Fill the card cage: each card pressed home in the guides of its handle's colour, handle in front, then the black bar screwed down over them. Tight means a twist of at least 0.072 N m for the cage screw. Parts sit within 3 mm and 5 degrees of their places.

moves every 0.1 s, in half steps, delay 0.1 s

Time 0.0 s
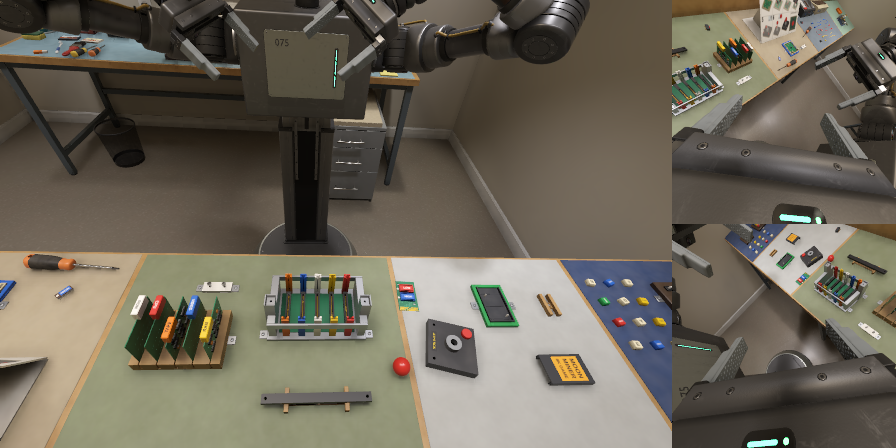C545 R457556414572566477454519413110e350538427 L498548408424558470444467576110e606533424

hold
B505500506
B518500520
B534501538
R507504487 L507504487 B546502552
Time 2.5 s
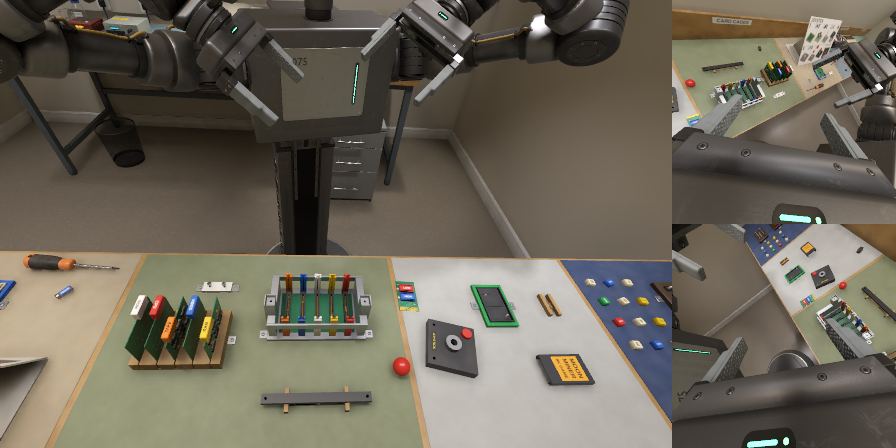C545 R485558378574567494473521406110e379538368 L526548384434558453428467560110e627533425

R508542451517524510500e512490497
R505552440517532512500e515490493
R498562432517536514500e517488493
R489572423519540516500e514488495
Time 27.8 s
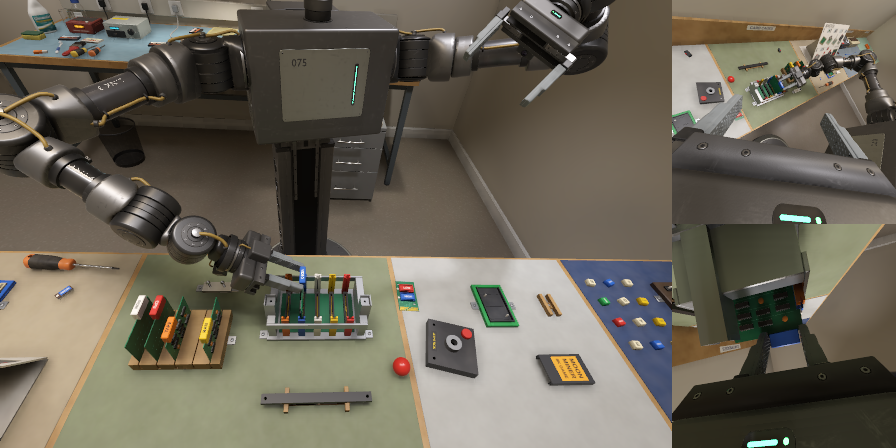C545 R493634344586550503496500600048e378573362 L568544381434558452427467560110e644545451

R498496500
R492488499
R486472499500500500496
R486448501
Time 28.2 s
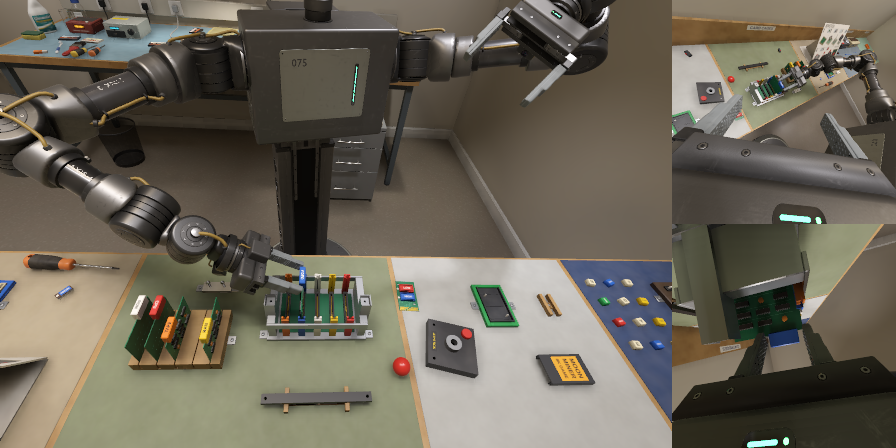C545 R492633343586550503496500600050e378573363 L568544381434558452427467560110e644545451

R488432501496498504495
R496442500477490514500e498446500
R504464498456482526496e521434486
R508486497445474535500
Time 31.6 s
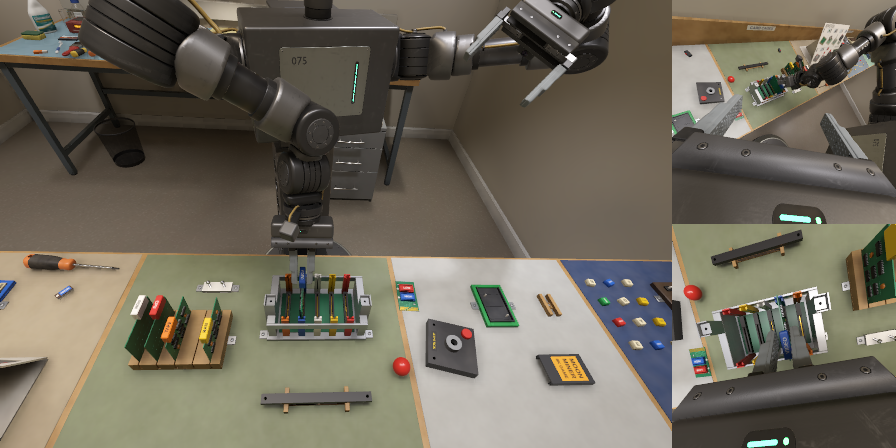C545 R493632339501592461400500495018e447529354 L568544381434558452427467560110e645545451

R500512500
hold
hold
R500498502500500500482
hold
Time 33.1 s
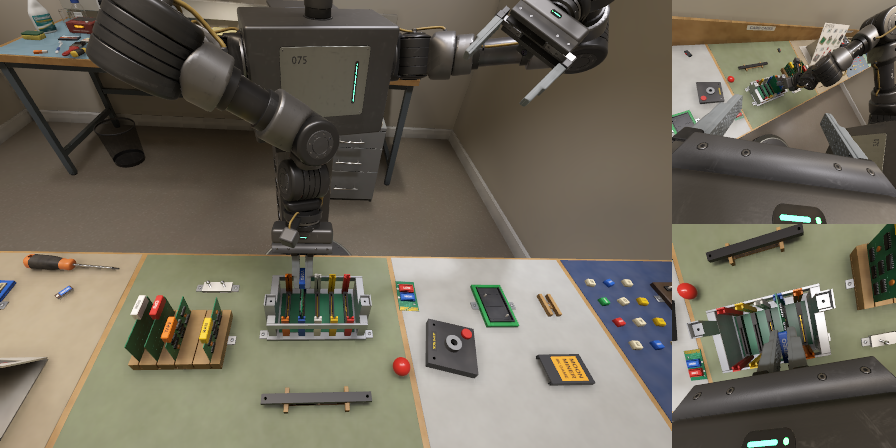C545 R493636339502592460400500496011e448533353 L568544382434558452427467560110e645545451

R498520496
hold
hold
R498512498502500500500
R500504498502500500510
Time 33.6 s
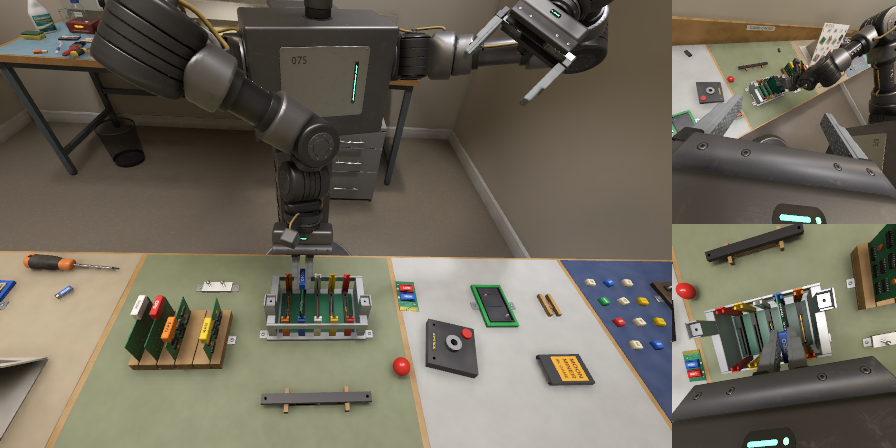C545 R493636339502592460400500496011e448533353 L568544382434558452427467560110e645545451

R500504500502500500508
R500502500
hold
hold
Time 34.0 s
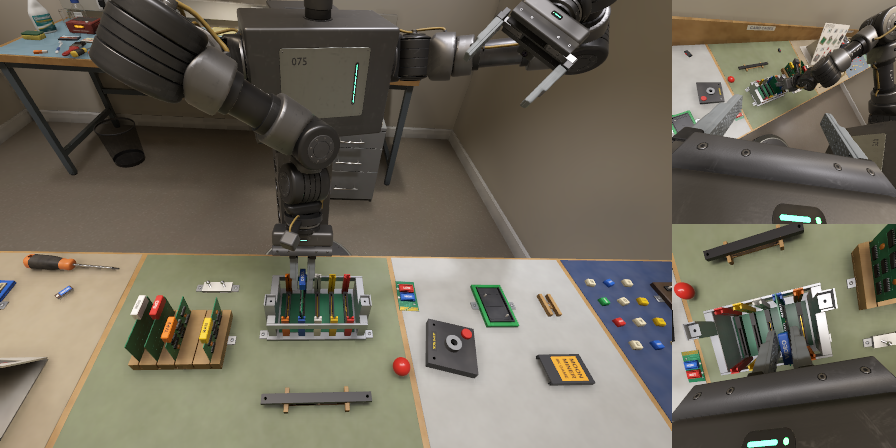C545 R493636339502592461400500496019e448533353 L568544381434558453428467560110e645545451

hold
hold
hold
R500486500
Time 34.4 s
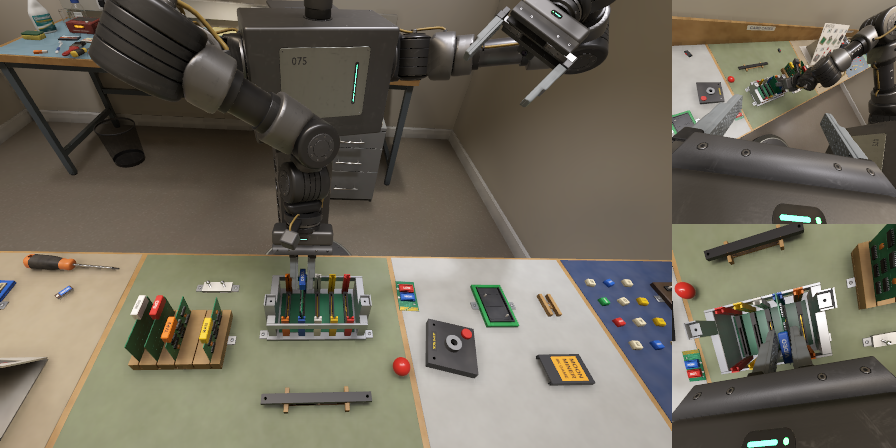C545 R493636339502592461400500496019e448532353 L568544381434558452427467560110e645545451

R500468500500502500500
R494454497503514494500
R487452493505528488500
R475466486508548481500
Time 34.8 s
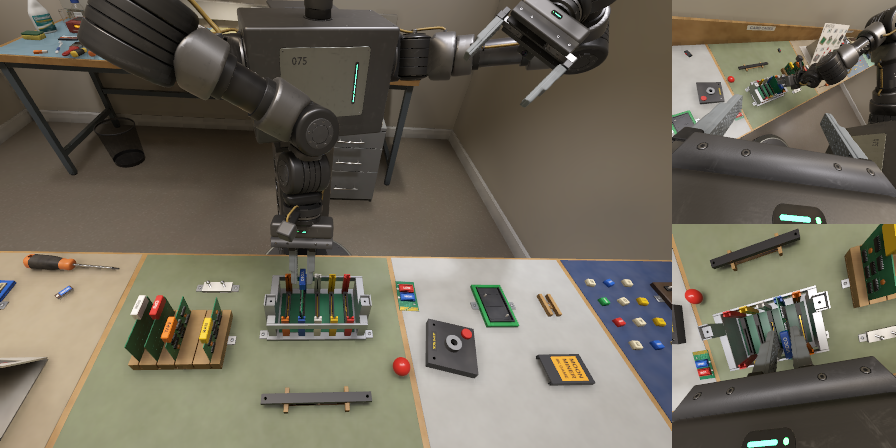C545 R493630339502592462400502502019e446529354 L568544381434558452428467560110e645545451

R467488483508564477500e452498496
R464500481510572475500e450506494
R464502481510572475500e450510494
R465502483510572475500e450512494
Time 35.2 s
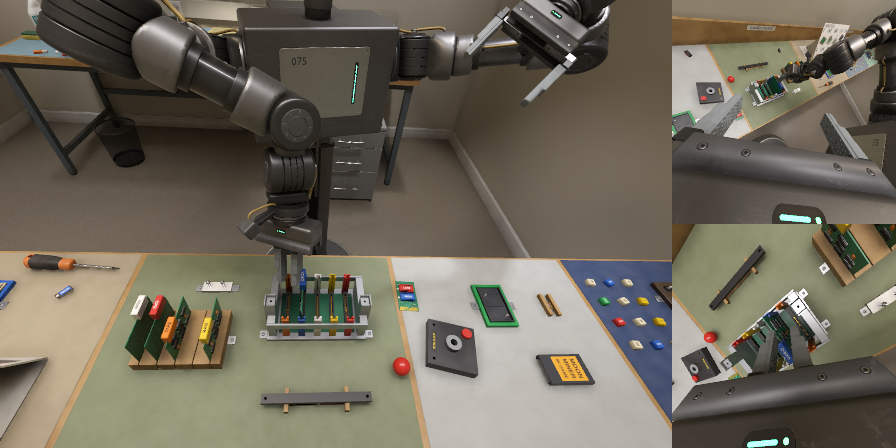C545 R485627335501595468416518551019e434528354 L568544381434558453428467560110e645545451

R465502483510574477500
R463500483512574479500
R463500483512574481500
R465500483510576481500
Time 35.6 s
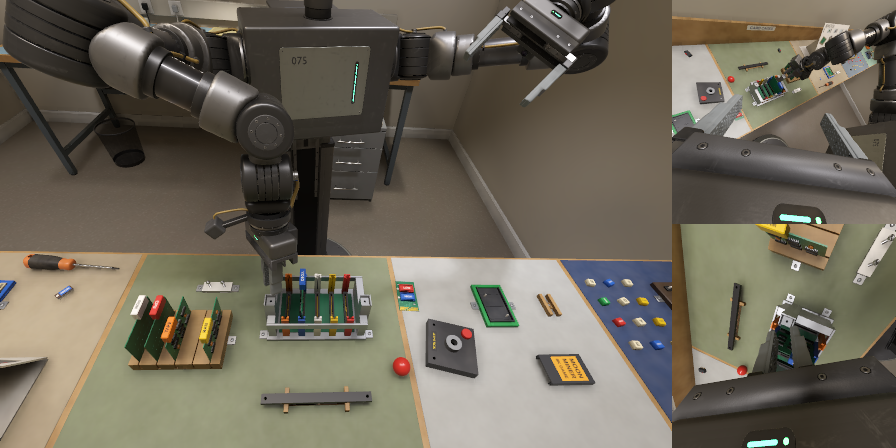C545 R479627332501597474450523584019e426530353 L568544381434558452427467560110e645545451

R465502483510576483500e464512501
R464500481509576485500e466512501
R465500483511576485500e466512501
R465500483511576487500e466514501
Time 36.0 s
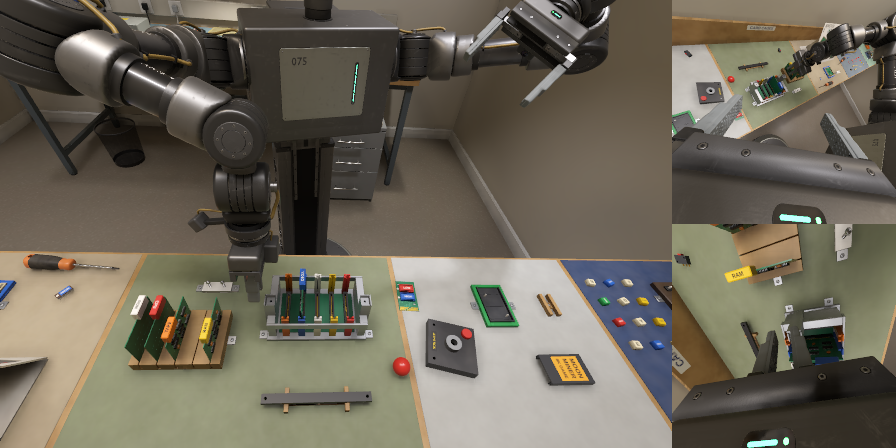C545 R472627328500598480503520598019e418533353 L568544381434558452428467560110e645545451

R463502483511576487500e470514501
R463500483509576489500
R465500483509578491500
R465500483511578493500
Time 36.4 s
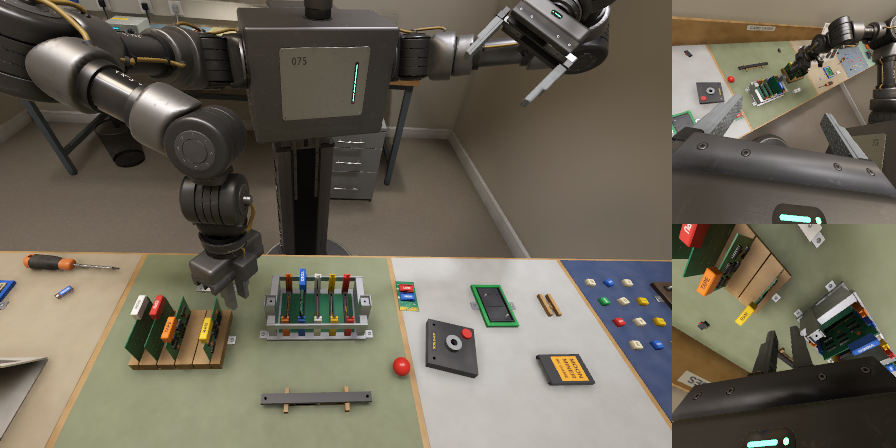C545 R465627325501599488555510583019e412536353 L568544381434558452427467560110e645545451

R465500483511576493500
R466500481510576495500
R465500483510576497500e488508501
R469500485508568499500
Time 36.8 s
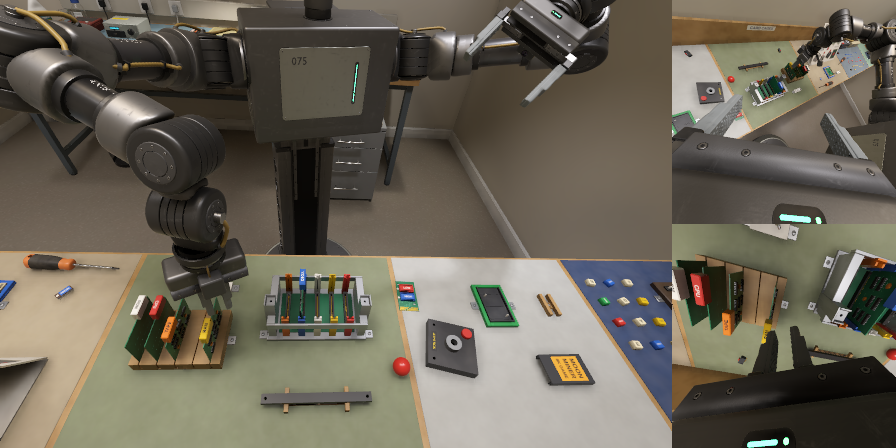C545 R457627320500600496593501536019e407540353 L568544381434558452427467560110e645545451

R473502488506558499500
R483508490504540500500
R489514493504524500500
R494510497502510500500
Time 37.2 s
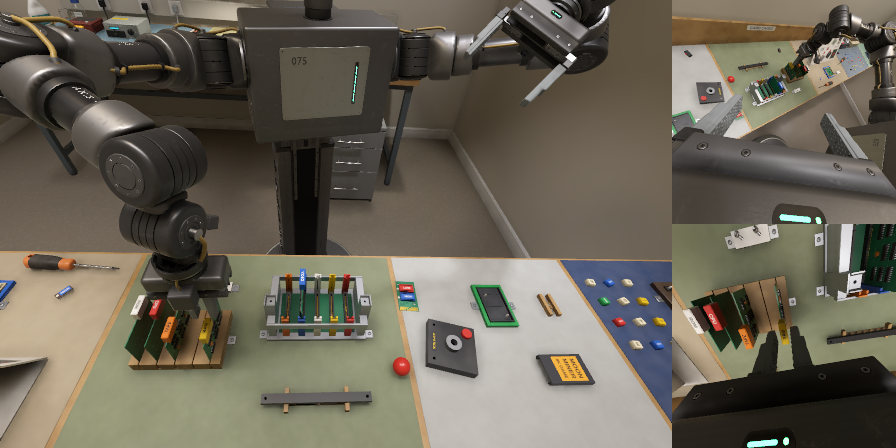C545 R453628319500600500600500507019e405542353 L568544381434558452427467560110e645545451

R498504500
hold
hold
hold
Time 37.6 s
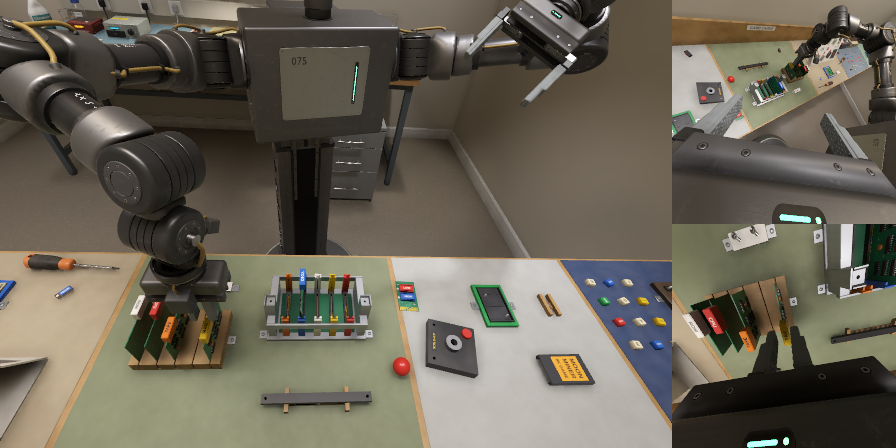C545 R452629318500600500600500504019e405543353 L568544381434558452427467560110e645545451

hold
R500510500
R500520500
R500532500
R500536500
